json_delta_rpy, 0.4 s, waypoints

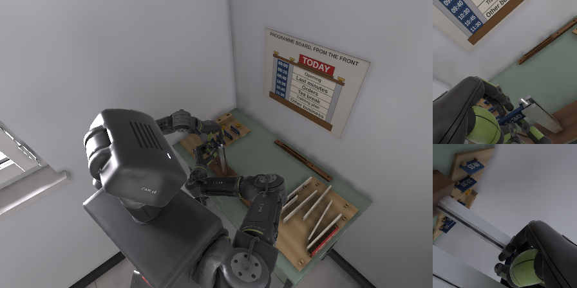R 433 213 180, 99 -13 -5, 13 99 0, 0, tips 15 37 124, 16 56 126, 6 44 74, -10 40 66, -22 39 60. L 437 208 215, 6 -1 -100, -98 21 -6, 17, tips 15 -31 124, 25 -63 125, 7 -62 125, -10 -40 58, -22 -39 53. Base. Camera -25 -291 939, 46 50 -73, 63 -76 -12

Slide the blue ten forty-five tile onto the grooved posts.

{"right": {"position": {"x": -0.2, "y": 0.2, "z": -0.5}, "rotation": {"roll": -0.3, "pitch": -0.5, "yaw": -0.7}, "grip": 0.01, "thumb": {"thumb_x": -0.1, "thumb_y": 0.5, "thumb_z": 0.0}, "index": {"index_x": -0.2, "index_y": 0.3, "index_z": -0.2}, "middle": {"middle_x": -0.4, "middle_y": -0.3, "middle_z": 0.3}, "ring": {"ring_x": 0.0, "ring_y": -0.7, "ring_z": 0.0}, "little": {"little_x": 0.2, "little_y": -0.5, "little_z": 0.1}}, "left": {"position": {"x": 1.5, "y": 1.3, "z": 16.0}, "rotation": {"roll": -0.1, "pitch": 0.4, "yaw": 0.1}, "thumb": {"thumb_x": 0.1, "thumb_y": -0.5, "thumb_z": 0.3}, "index": {"index_x": -0.7, "index_y": -0.3, "index_z": 0.2}, "middle": {"middle_x": -0.7, "middle_y": 0.2, "middle_z": 0.1}, "ring": {"ring_x": 0.0, "ring_y": -0.9, "ring_z": 5.8}, "little": {"little_x": 0.2, "little_y": 0.2, "little_z": 4.4}}}
